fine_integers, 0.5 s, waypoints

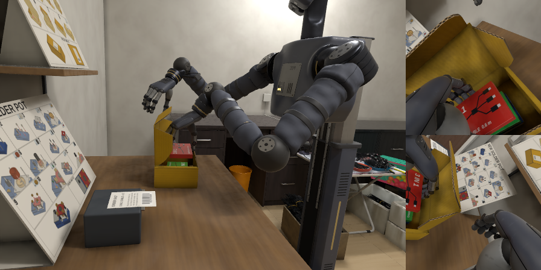R 557 -205 989, 24 -4 -97, 63 76 12, 79, tips 15 0 125, 21 93 126, 4 94 125, -13 94 122, -27 92 108. L 486 -28 884, 0 0 -100, -99 13 0, 71, tips 15 -5 124, 21 -90 125, 4 -91 126, -12 -90 122, -27 -86 110. Base. Camera 621 859 1133, -23 -95 -22, -97 22 5
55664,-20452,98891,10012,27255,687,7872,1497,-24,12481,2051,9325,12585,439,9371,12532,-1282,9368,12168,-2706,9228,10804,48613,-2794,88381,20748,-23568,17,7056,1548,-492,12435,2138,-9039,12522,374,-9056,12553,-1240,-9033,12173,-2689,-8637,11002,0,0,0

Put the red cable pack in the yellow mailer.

55677,-20432,98873,10011,27260,678,6469,1497,676,12481,2053,8844,12581,438,8724,12529,-1281,8484,12168,-2717,8784,10944,49502,-2987,83181,20749,-23562,20,5617,1554,-1402,12421,2133,-8612,12543,363,-8881,12546,-1205,-8951,12183,-2739,-8734,10910,-30,-1,-1
